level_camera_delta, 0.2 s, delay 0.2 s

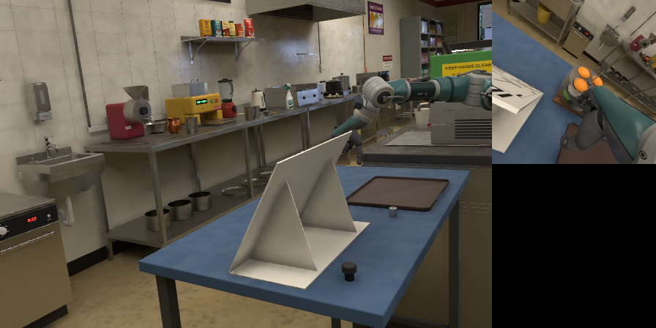R 277 277 1306, 0 100 -7, -80 4 60, 45, tips 15 6 124, 15 87 125, 7 43 74, -10 40 66, -22 39 60. Base. Camera 440, -2 20 98, 100 9 0

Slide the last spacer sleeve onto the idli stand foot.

R570554451478482516499t500500500i500499500m500500500r500500500l500500500 B500500500
